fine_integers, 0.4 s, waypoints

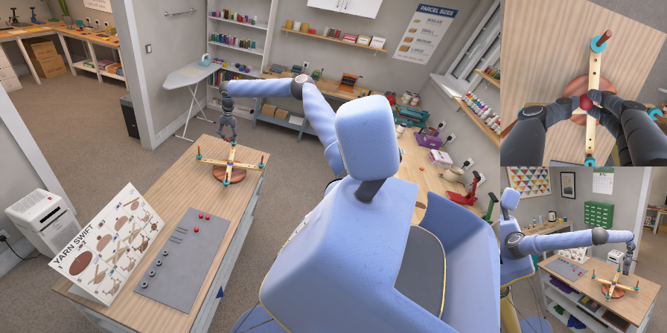R 907 -515 222, -5 -2 -100, -84 -54 5, 11, tips 0 -17 176, 15 16 177, -15 17 178. Base. Camera 89 475 1093, 40 -65 -65, -78 -61 13
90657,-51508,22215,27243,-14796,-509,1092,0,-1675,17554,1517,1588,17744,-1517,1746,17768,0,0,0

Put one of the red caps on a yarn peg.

92644,-58983,23323,27327,-14423,-400,0,0,1026,16143,1517,-622,16726,-1517,-660,16759,-1,2,-1
